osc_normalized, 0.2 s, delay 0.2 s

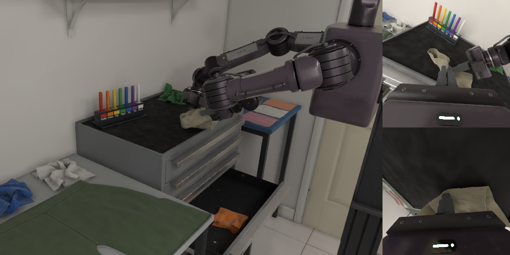R 640 -20 979, -11 53 -84, -36 -81 -47, 0. L 546 28 1062, 90 10 -43, 25 -93 29, 3. Base. Camera -101 1172 1545, 48 -79 -39, -84 -54 7

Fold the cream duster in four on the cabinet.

[0.000, 0.000, 0.000, 0.000, 0.000, 0.000, 1.00, 0.007, -0.089, 0.009, 0.187, 0.031, -0.086, 0.98, 0.000, 0.000, 0.000]
